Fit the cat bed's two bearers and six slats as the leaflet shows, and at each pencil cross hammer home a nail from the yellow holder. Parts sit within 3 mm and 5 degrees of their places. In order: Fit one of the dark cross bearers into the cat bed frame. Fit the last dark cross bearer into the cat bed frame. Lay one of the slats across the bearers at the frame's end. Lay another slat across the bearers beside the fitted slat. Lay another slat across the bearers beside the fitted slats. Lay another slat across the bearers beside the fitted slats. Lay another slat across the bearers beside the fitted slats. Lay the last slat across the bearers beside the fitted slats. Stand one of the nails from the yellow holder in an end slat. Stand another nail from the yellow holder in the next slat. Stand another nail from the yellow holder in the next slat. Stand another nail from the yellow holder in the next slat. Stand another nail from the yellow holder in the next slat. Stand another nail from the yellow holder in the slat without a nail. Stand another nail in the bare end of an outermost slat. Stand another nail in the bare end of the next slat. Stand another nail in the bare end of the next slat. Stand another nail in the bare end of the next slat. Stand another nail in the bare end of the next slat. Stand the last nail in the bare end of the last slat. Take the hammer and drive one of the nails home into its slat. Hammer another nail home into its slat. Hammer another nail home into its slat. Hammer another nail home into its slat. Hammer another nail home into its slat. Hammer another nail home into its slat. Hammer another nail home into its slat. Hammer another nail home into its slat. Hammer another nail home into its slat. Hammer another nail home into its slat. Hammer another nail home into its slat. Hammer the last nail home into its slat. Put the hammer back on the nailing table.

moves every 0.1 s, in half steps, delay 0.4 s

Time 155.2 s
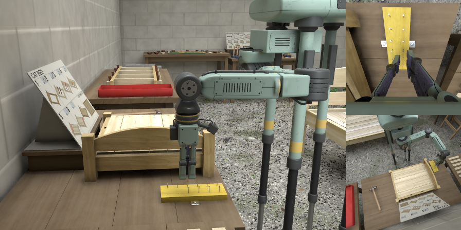C515 R513603466500600500508500400016e601544483

R500544502
R500542502
R500532500
R500526500
R500520500
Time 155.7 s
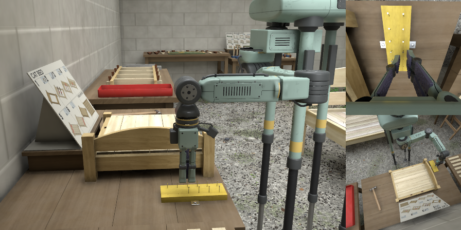C515 R513606466500600500508500400016e601546483

R500512500
hold
hold
R500500500500500500484
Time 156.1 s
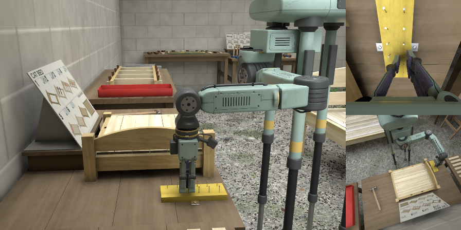C515 R512614467500600500508500400016e601550483

hold
hold
hold
hold
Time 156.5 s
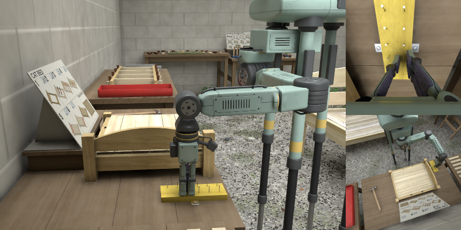C515 R512615467500600500508500400016e601551483

hold
hold
hold
hold
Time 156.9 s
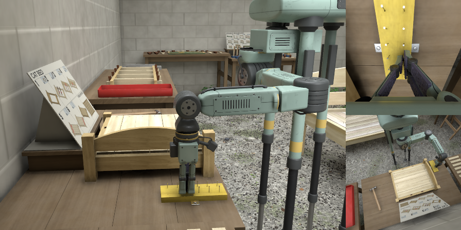C515 R512615467500600500508500400002e601551483

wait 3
R500488500
R500474500
R499458504e500474500
R497448508e498466502
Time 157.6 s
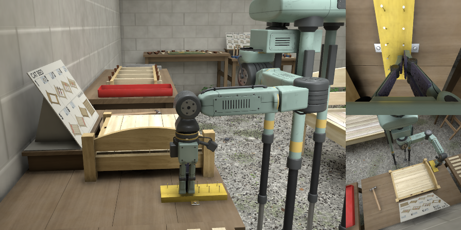C515 R512615466500600500508500400002e601551483

R494432513e494460501
R491418519e489456502
R486400522
R488400524
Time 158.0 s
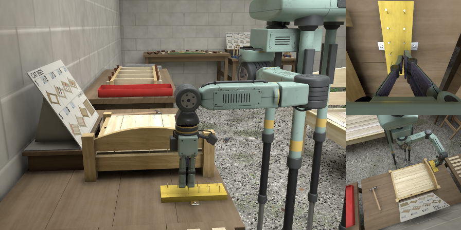C515 R512609467500600500508500400002e602549483

R486398526
R485402530e479446507
R477412545e472446508
R468428562e465454507
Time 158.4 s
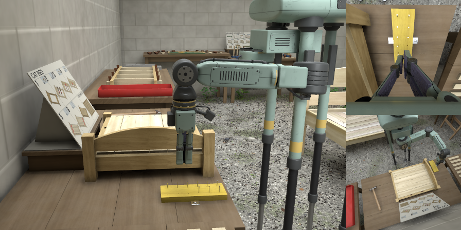C515 R510592471500600500508500400002e600539483

R461456579498500498500e457470503
R456478588e451472504
R455496592498500498500e449480504
R450500595498500500500e441484505
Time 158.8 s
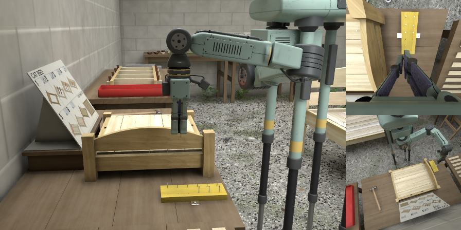C515 R506572479500600500508500400002e596529485

R452506596498500500500e436486506
R456518588e438488508
R470544562500500500500
R482566534500500500500
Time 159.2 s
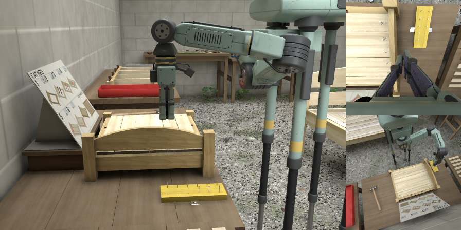C515 R497568497501600498508498400002e586523486

R494564511
R499546504
R500522500
R500508500
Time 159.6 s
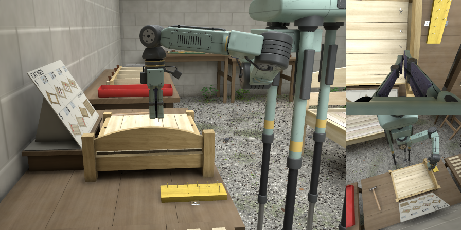C515 R489574512502600496508496400002e574521487

hold
R500500500
R500502498
R500514500
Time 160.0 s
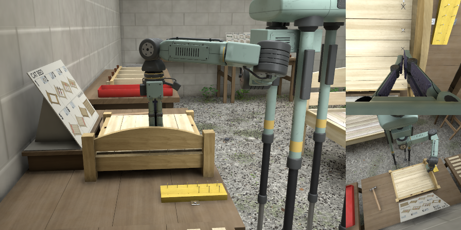C515 R489582513502600497508497400002e573526485

R502532500e503510496
R502546502e501514496
R502550500
R500542500
R500532500
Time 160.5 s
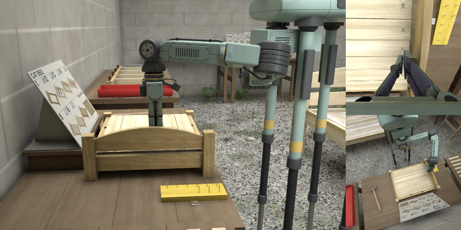C515 R489583513502600497508497400002e573527485

R500522500
R500518500
R500512498
R501514496
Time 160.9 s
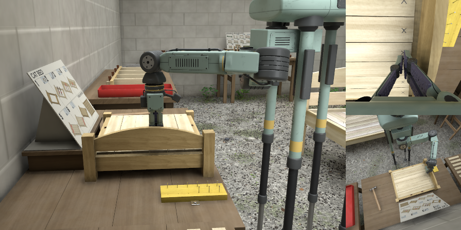C515 R489592513502600497508496400002e573530484

R501516494
hold
R501518496
hold
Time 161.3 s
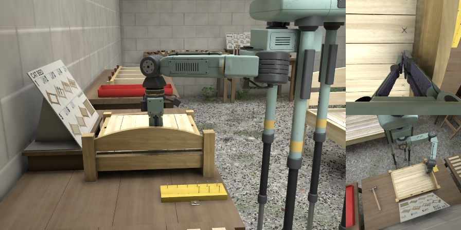C515 R489595513502600497508496400002e572532484

hold
R501518494
R501520494
R503524492
R503526492
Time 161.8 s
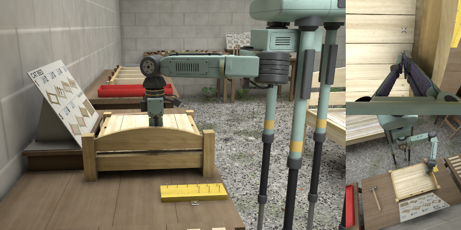C515 R489595513502600497508497400002e573532484

hold
R501526494
hold
hold
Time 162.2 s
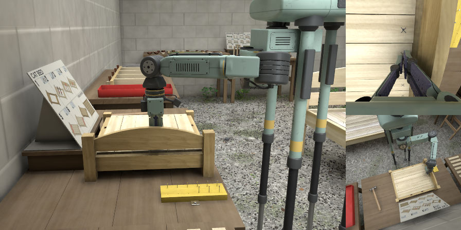C515 R489595513501600497508497400002e573533484

hold
R503528492
R503530492
R503530492
R503532492
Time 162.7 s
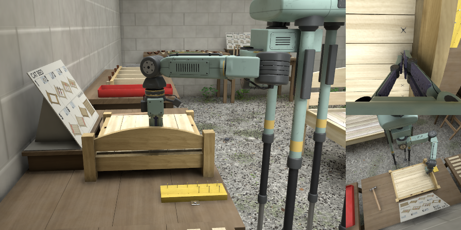C515 R489595513502600497508497400002e573533484

hold
R501532492
hold
R503532492
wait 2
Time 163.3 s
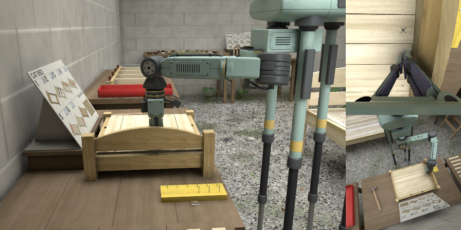C515 R489596513501600497508497400002e573533483

hold
R503534492
hold
R503536492
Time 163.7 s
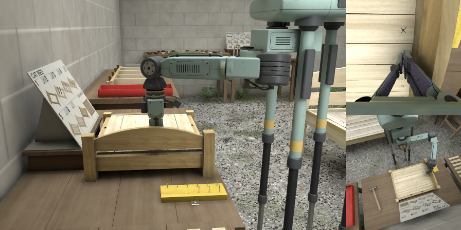C515 R489596513501600497508497400002e573533483

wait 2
R501530494
R501526494500500498500e504502499
R501520496
R503514496502500500500
R502510498
R500504498500500500510
hold
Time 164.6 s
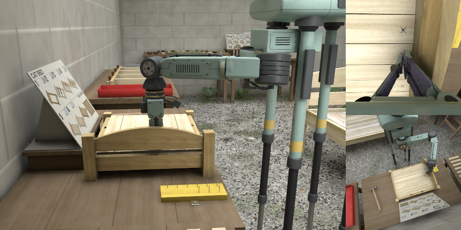C515 R489596513502600498508498400002e573533483

hold
hold
R500498502
R500484500
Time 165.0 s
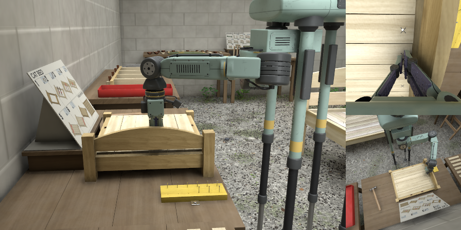C515 R489596512501600499508498400005e574533483

R500468500
R500452498
R502442500e503470507
R500420500e502458511
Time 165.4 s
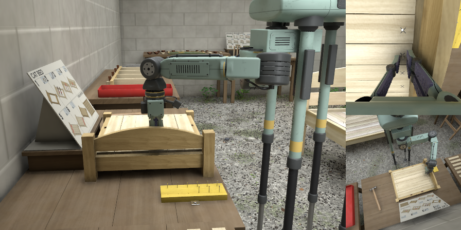C515 R489596513502600498508498400016e573533483

R503410494e506458511
R521420467502500500500e529470507
R542446438e555486501
R556474414e574504496
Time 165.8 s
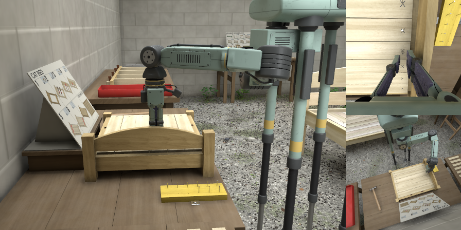C515 R489585513501600498508498400016e574529484

R561494407e574514496
R564508403500500500500e576522496
R564520405e569524499
R559538412500500500500e561532500
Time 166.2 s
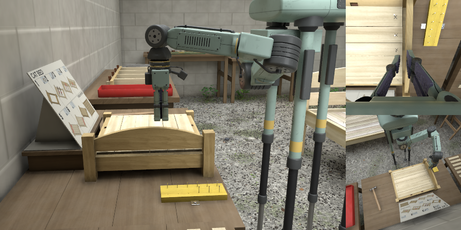C515 R495571504501600499508499400016e580523486

R553556419e555542499
R546574430500500500500e547544499
R537588443e536544500
R529596456
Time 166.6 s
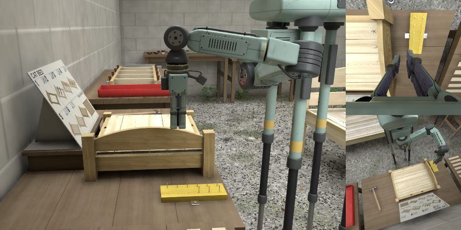C515 R508573485500600500507500400016e595526485

R522592465
R516572476
R511550483
R505524493
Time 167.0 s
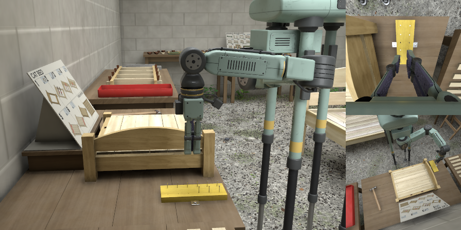C515 R517589471500600500507500400016e605535485

hold
hold
hold
R500510500e502498500
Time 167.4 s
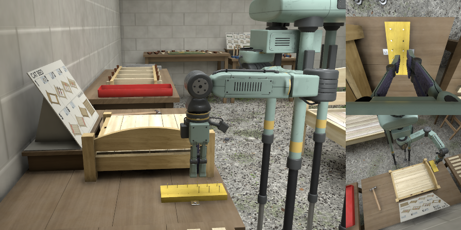C515 R520602467500600500507500400016e608544485

R500522502e504502501
R500536502
R498544502
R498540502
R500532500
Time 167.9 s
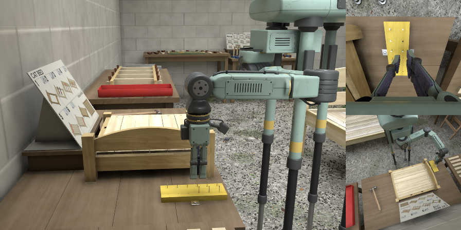C515 R520603467500600500507500400016e608545485

R502526500
R500520500
R500512500
hold
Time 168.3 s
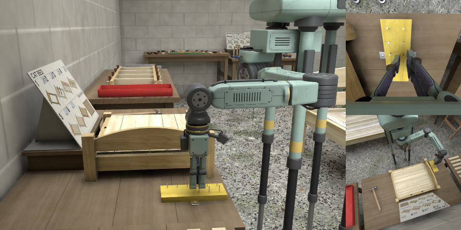C515 R520611467500600500508500400016e608548485

hold
R500500500500500500484
hold
hold
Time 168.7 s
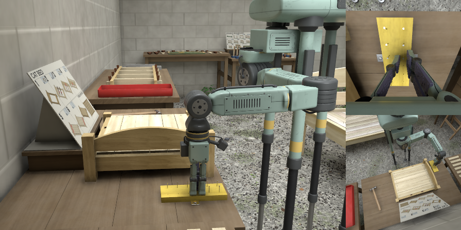C515 R520615467500600500507500400016e608551485

hold
hold
hold
hold
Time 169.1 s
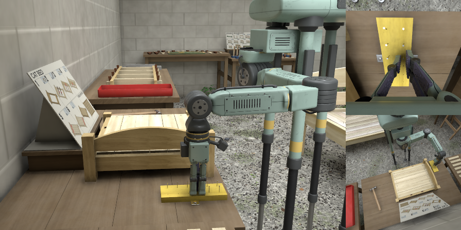C515 R520615467500600500507500400008e608551485

hold
hold
hold
hold
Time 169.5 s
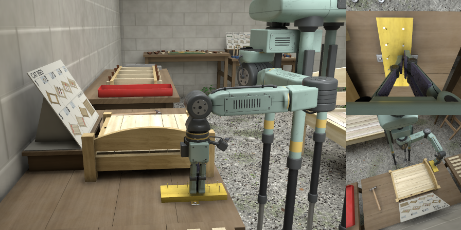C515 R520615467500600500507500400002e608551485

hold
R500486500
R498470502
R495454505e496474499
R491444509e492468499
R485422516e490456500
R478404521e480452499
R474394524e476444500
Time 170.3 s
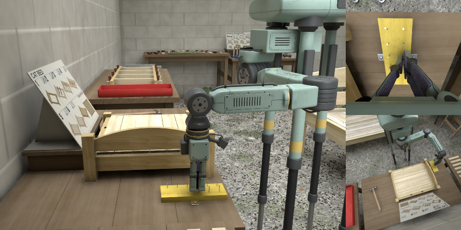C515 R520613467500600500508500400002e608550485

R472390526502500500500e471440502
R469394529
R464402535
R449420551
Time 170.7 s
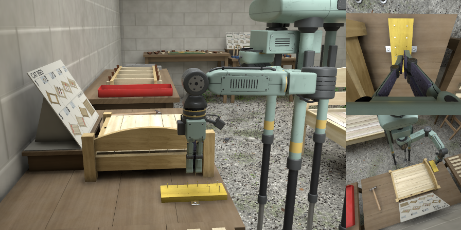C515 R517598470500600499508499400002e606542484

R437446565498500498500e433456503
R425472575e424464504
R421490578498500500500
R418500580
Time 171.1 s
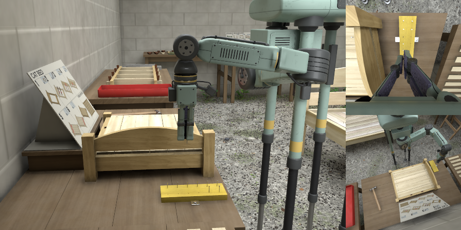C515 R510575476500600500507500400002e599530485

R418500582498500500500
R418502582498500500500e408486516
R423512577e414486521
R442540558498500502500
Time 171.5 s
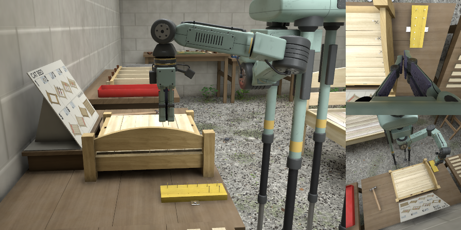C515 R496568491501600499508499400002e584523485

R464568537
R485568516
R495550505
R500526500
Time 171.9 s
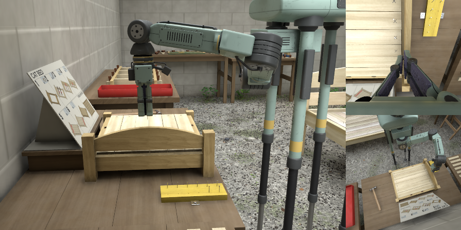C515 R479569507502600497508497400002e565521488

hold
hold
hold
R500516500
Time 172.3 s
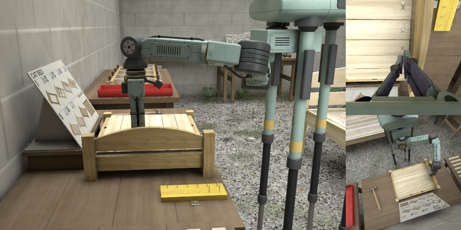C515 R474581512502600497507497400002e560526488

R502532500e500508498
R502546502
R502548502
R500544502
R500534500
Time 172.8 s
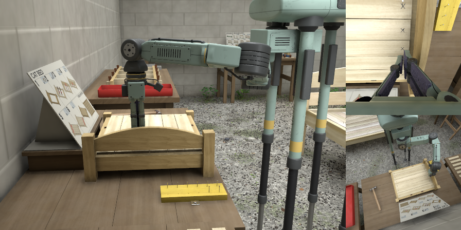C515 R474583512501600497508496400002e560528487

R500524500
R500518500
R500514498
R501514496
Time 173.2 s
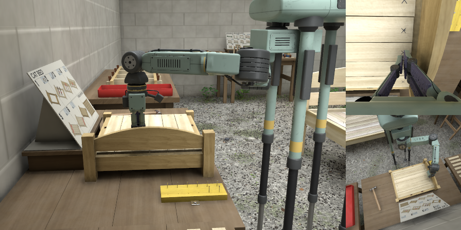C515 R475592512502600497508497400002e560532487

R501516494
R501518494
hold
hold
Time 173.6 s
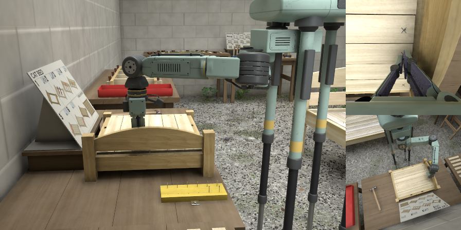C515 R474595512501600496507496400002e559533486

R501520494
R503522494
R503526494e502502498
R503528492
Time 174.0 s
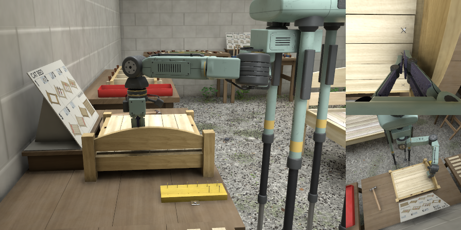C515 R474595512501600497507497400002e560534486

hold
hold
R501526494
hold
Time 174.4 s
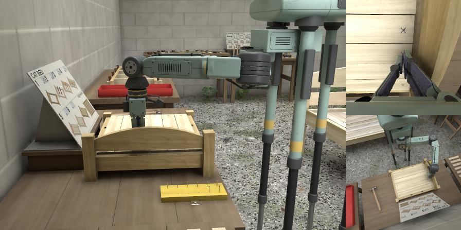C515 R475595512501600497507497400002e560533486

hold
R503528494
R503530492
R503532492
R503534492
R503536492
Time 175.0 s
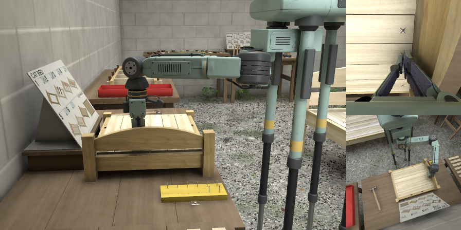C515 R475596512501600497507497400002e560533486

R503536492
R503536492
R503536492
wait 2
R503530492
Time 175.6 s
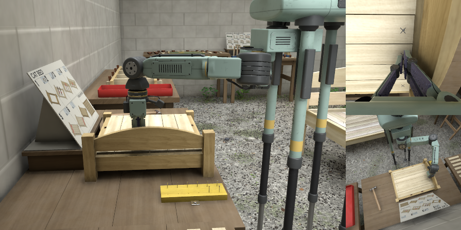C515 R475596512500600497507497400002e560534486

R503526494500500498500
R503520496
R502514498500500498500
R502510498500500498500
R502504498502500498510
hold
R502504500
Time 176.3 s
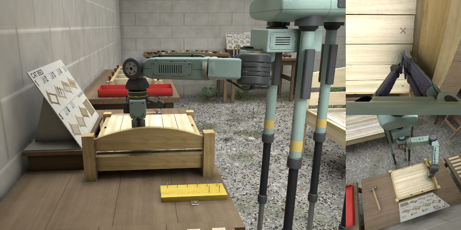C515 R475596512501600498507498400002e560534486

hold
R500498500
R500484500
R500468500
